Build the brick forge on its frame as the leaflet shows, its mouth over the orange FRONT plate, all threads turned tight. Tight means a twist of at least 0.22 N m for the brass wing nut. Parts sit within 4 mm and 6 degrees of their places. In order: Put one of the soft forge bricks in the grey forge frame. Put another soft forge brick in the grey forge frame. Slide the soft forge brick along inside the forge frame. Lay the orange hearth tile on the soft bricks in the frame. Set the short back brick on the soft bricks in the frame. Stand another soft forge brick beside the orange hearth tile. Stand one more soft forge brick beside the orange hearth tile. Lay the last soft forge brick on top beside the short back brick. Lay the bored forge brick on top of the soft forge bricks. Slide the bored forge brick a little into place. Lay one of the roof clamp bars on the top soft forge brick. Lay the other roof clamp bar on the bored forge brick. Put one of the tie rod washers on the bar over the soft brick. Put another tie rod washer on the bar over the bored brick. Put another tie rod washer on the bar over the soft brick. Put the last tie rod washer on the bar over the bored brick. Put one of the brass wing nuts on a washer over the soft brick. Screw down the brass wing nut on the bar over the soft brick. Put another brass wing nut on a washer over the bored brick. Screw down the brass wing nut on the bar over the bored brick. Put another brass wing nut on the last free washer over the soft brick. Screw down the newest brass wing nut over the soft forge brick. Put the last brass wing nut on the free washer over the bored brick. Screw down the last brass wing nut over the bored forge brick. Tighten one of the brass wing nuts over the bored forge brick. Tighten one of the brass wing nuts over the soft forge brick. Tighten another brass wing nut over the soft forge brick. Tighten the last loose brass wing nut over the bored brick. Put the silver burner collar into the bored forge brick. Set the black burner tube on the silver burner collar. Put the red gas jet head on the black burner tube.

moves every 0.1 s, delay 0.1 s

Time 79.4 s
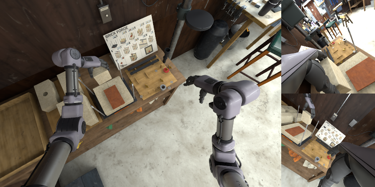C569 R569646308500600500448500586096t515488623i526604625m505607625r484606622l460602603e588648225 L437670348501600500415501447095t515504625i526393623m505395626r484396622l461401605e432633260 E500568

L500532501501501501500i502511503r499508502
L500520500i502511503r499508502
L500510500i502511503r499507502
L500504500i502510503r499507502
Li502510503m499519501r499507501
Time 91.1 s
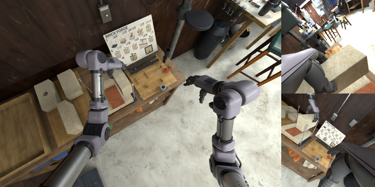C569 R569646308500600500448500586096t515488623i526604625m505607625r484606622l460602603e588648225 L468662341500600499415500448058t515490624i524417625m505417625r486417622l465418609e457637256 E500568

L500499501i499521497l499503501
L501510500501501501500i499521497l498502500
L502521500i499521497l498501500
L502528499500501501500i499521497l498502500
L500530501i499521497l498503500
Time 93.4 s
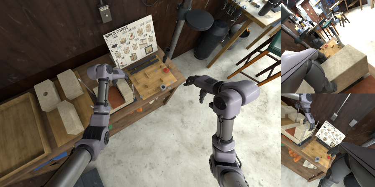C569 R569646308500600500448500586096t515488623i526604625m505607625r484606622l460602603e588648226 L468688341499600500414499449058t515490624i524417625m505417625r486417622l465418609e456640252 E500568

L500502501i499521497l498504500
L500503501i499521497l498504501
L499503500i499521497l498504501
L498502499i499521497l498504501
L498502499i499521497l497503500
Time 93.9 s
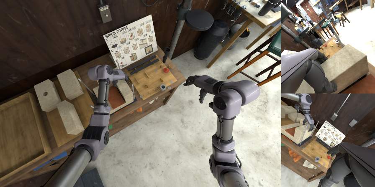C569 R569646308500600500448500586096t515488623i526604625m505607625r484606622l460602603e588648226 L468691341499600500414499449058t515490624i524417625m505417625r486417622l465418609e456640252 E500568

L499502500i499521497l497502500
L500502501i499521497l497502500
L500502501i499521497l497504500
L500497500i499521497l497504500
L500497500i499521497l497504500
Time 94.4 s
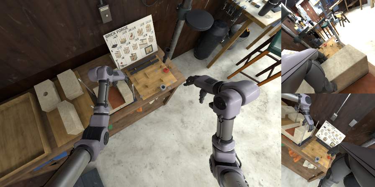C569 R569646308500600500448500586096t515488623i526604625m505607625r484606622l460602603e588648225 L468693341499600500414499449058t515490624i524417625m505417625r486417621l465418609e455641252 E500568

Li499521497l497505501
Li499521497l497505501
Li499521497l497505501
Li499521497l497503500
L500500501t501473496i500514499m500507499r500503500l498502500
Lt500494500i500503500m500502500r500501500l500501500
L500500501t500501500i500499500m500499500r500499500l500499500
hold
L499500500i500499500m500499500r500498500
L499499500t499500500i500499500m500499500l500498500
L499496500t500503500i500496500m500496500r500496500
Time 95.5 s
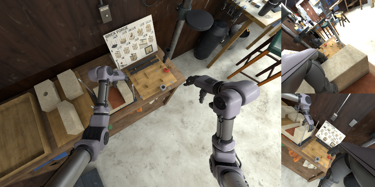C569 R569646308500600500448500586096t515488623i526604625m505607625r484606622l460602603e588648225 L468693341499600500414499449062t515493624i524415625m505415625r486416622l464417609e455641252 E500568

L496486499t500507500i501492500m500493500r499493500l499494500
L490477497t500508500i501490500m500490500r499490500l499493499
L477477494499499500500t500507500i501491500m500490500r499490500l498492498
L465479491
L458484489t500501500i500499500m500498500r500498500
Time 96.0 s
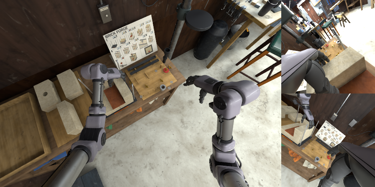C569 R569646308500600500448500586096t515488623i526604625m505607625r484606622l460602603e588648225 L461683339499600500414499448084t515502624i525403625m505403625r485404622l462408608e452642251 E500568

L458486489500500499500i500501500m500501500r500501500
L458487489i500502500m500502500r500502500
L462488491
L470491492m500502500
L480494495
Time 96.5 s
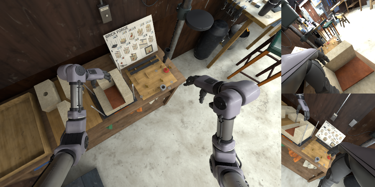C569 R569646308499600500448500586096t515488623i526604625m505607625r484606622l460602603e589648225 L439676333499600500414500448083t515502624i525404625m505404625r485404622l462406607e433643246 E500568

L491498498
hold
hold
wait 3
L500500499
hold
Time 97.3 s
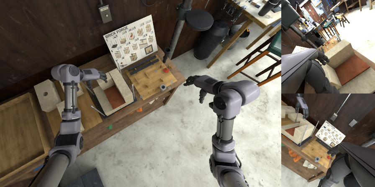C569 R569646308500600500448500586096t515488623i526604625m505607625r484606622l460602603e588648225 L435675332500600500414499448082t515502624i525404625m505405625r485404622l462406607e428643245 E500568

hold
hold
B498501500
B491505500
B479513501
B466520502
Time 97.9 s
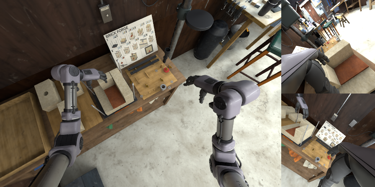C569 R569646308500600500448500586096t515488623i526604625m505607625r484606622l460602603e588648225 L435675332500600500414500448082t515502624i525404625m505405625r485404622l462406607e428643245 E500568

B456526503
B452528503
B452528502
B457526502
B463522502
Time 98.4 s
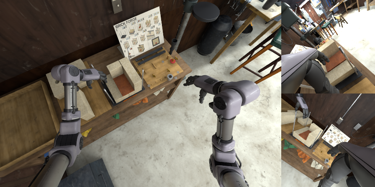C568 R566640306500600500449500586096t515488623i526604625m505607625r484606622l460602603e586642226 L433669332500600500414500449082t515502624i525404625m505405625r485404622l462406607e426637247 E500568

L500500501 B475514501
B489506500
hold
hold
hold
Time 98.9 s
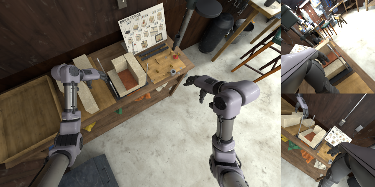C569 R568641307500600500451500587096t515488623i526604625m505607625r484606622l460602603e585643224 L435670335500600500413500451082t515502624i525405625m505405625r485404622l462406607e425637248 E500568

hold
hold
L489505497
L477510494
L466514491
L461517489500499500500
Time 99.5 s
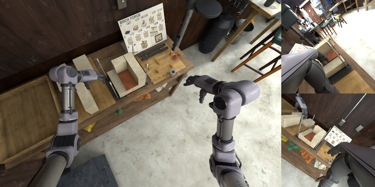C569 R568641307500600500451500587096t515488623i526604625m505607625r484606622l460602603e585643224 L430672334500600500413499451082t515502624i525405625m505405625r485404622l462406607e420637247 E500568

L458519488
L458519488
L460517490
L463518491501499500500
L477519494
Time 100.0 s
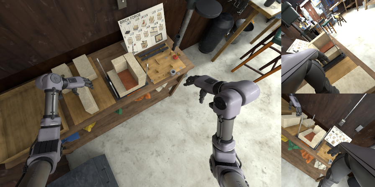C569 R568641307500600500451500587096t515488623i526604625m505607625r484606622l460602603e585643224 L408682328500600500413499450082t515502624i525405625m505405625r485404622l462406607e405633241 E500568

L490519496
L498512499500500500500
L499506500
hold
hold
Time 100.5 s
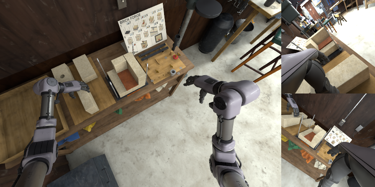C569 R568641307500600500451500587096t515488623i526604625m505607625r484606622l460602603e585643224 L401689326500600500414500449082t515502624i525405625m505405625r485404622l462406607e403632241 E500568

hold
L500512500
L499523500t500499500i500502500m500501500r500502500l501502501
L500526500i500501500m500500499r500504500
L500523501500500500500t500490501i500505501m500503500
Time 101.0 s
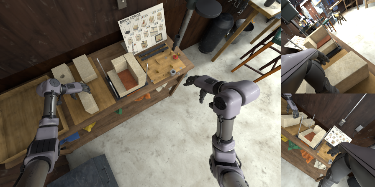C569 R568641307500600500451500587096t515488623i526604625m505607625r484606622l460602603e585643224 L401696326500600500414500449081t515502624i525405625m505405625r485405622l462407607e404632242 E500568

L500521500t500499500i500501500m500501500r500501500
L499518500t500499500r500501500
L500511500t500489500i500506500m500504500
Lt500501500i500500499m500501500
Lt500496500i500503500m500502500
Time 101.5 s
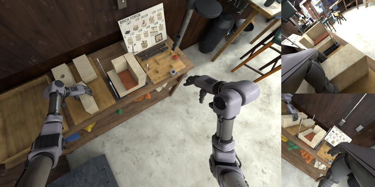C569 R568641307500600500451500587096t515488623i526604625m505607625r484606622l460602603e585643224 L401705327500600500414500449068t515493625i524410626m505408625r485408622l463408608e408632247 E500568

Lt500503499m500501500r500502500l501506501
Lt500499499i500505500m500505500r500505500l502509501
Lt500498500i500505500m500505500
Lt500496500i500505500m500505500r500505500l501506500
Lt500495500i500505500m500505500r500505500l500500501
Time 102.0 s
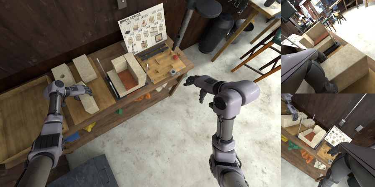C569 R568641307500600500451500587096t515488623i526604625m505607625r484606622l460602603e585643224 L401705327500600500414500449064t515493625i524414625m505413625r486413622l464416609e408632247 E500568

Li500501500m500505500r500505500
Lt500501500m500501500r500505500l500501500
Lt500487500i499507500m500503500r500501500l500501500
Lt501472496i499515499m500507499r500503500
Lt503461491i498520497m500510498r500504500l500502500
Lt503463492r500505500
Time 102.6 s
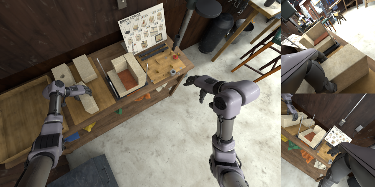C569 R568641307500600500451500587096t515488623i526604625m505607625r484606622l460602603e585643224 L401705327500600500414500449058t515490625i524416625m505416625r486416622l464415609e408632247 E500568

Lt503463491i498522497m500513498l500503501
Lt503463491l501504501
hold
Ll500502500
L499497500
L499485500
L499469501t503462491r500505499l500503500
L499454503
L500444502
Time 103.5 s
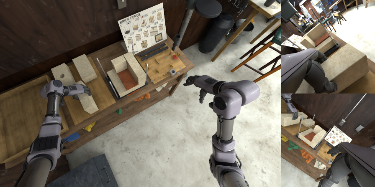C569 R568641307500600500451500587096t515488623i526604625m505607625r484606622l460602603e585643224 L401699326500600500414500449058t515490625i524417625m505416626r486416622l464417609e406632244 E500568

L500442501r500505500l500504501
L499444501
L499445502
L501445502m500511498l500502500
L504445504
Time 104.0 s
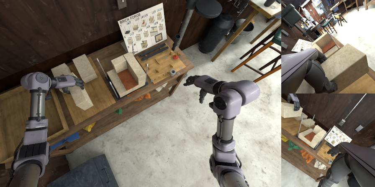C569 R568641307500600500451500587096t515488623i526604625m505607625r484606622l460602603e585643224 L401670326500600500414500449058t516490625i524417625m505417626r486417622l465418610e396629239 E500568

L508446507
L515449511
L521452515
L528458518
L533464521500501500500
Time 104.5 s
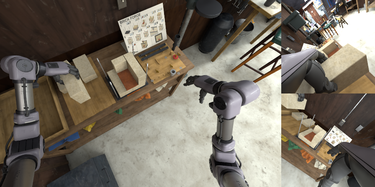C569 R568641307500600500451500587096t515488623i526604625m505607625r484606622l460602603e585643224 L407643330500600500414500449058t516490625i524417625m505417626r486417622l465418609e395624246 E500568

L538472524
L541476526
L542480527
L542483527501501500500
L544484527
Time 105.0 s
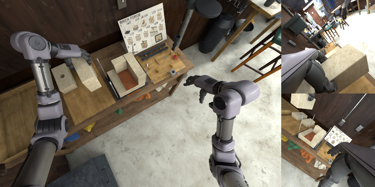C569 R568641307500600500451500587096t515488623i526604625m505607625r484606622l460602603e584643224 L428629343500600499413500450058t516490625i524417625m505417626r486417622l465418609e417621265 E500568

L544486527500501500500
L543493526500501500500
L538504524
L524524515
L510541506
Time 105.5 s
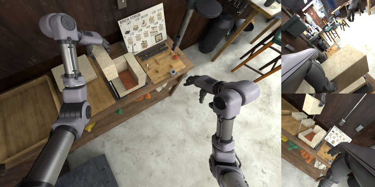C569 R568641307500600500451500587096t515488623i526604625m505607625r484606622l460602603e584643224 L451627356500600499413500451058t516490625i524417625m505417626r486417622l465418609e440614277 E500568

L501551501
L499548501
L499540501
L499529500
L499517500
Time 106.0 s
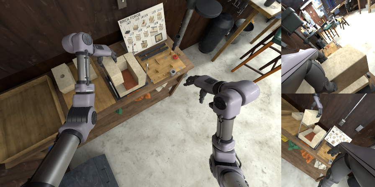C569 R568641307500600500451500587096t515488623i526604625m505607625r484606622l460602603e585643224 L454651358500600499413500451058t516490625i524417625m505417626r486417622l464418609e442620272 E500568

L499506501
L499500501
Lt501462491i499521497l500503500
hold
hold
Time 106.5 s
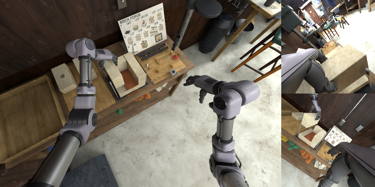C569 R568641307500600500451500587096t515488623i526604625m505607625r484606622l460602603e585643224 L454657358500600500413500451058t516490625i524417625m505417626r486417622l465418609e442622271 E500568

hold
Li499521497l500504501
L500496502
hold
Li499521497l499502500
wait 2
L500509500501501501500i499521497l500503500
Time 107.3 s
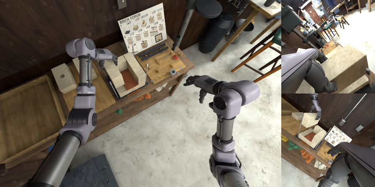C569 R568641307500600500451500587096t515488623i526604625m505607625r484606622l460602603e585643224 L454657358500600500413500451058t515490625i524417625m505417626r486417622l464417609e442621271 E500568

L501523499501502502500i499521497l500504501
L501531499
L500530501
L499530501i499521497l499502500
L500530501i499521497l499502500
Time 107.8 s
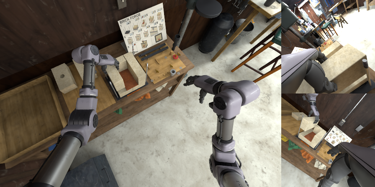C569 R568641307500600500451500587096t515488623i526604625m505607625r484606622l460602603e585643224 L454670358499600500412499453058t515490625i524417625m505417626r486417622l465418610e443623270 E500568

L500528501i499521497l499502500
L500521501i499521497l499503500
L500510501i499521497l499503500
Li499521497l499503500
Li499521497l499504501
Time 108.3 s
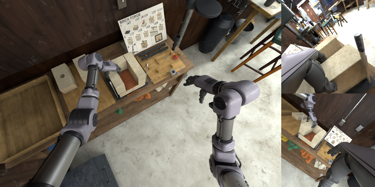C569 R568641307500600500451500587096t515488623i526604625m505607625r484606622l460602603e585643224 L454684357499600500412499453058t515490625i524417625m505417626r486417622l464417609e443622271 E500568

L499497501i499521497l499504501
L499498501501500500500i499521497l499504501
L499498502i499521497l499503500
L500499502i499521497l499502500
L500501502i499521497l499502500
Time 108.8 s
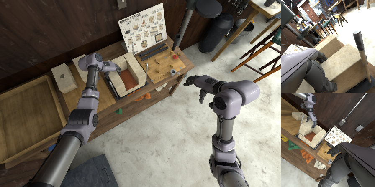C569 R568641307500600500451500587096t515488623i526604625m505607625r484606622l460602603e585643224 L454684358499600501412500453058t515490625i524417625m505417626r486417622l465418609e443622271 E500568

L500502501i499521497l499504500
L501502501i499521497l499504500
L502501502i499521497l499504501
L502502502i499521497l499505501
L500503502i499521497l499504501
